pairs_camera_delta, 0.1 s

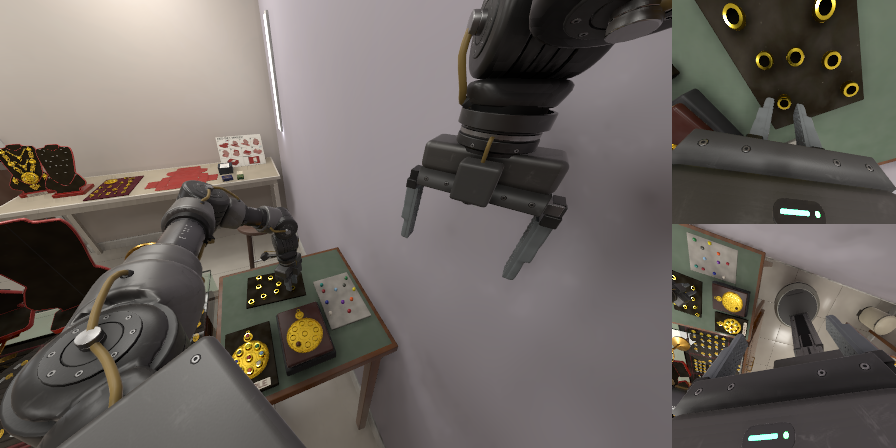R 147 26 278, 0 83 56, 78 35 -52, 110. L -170 230 862, 0 83 56, 35 -53 77, 29. Base. Camera 716, 0 -83 -56

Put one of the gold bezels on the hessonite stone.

R: position x=+0 y=+0 z=+0 | L: position x=+0 y=+9 z=+6 | base forward=+0 left=+0 turn_left=+0.0
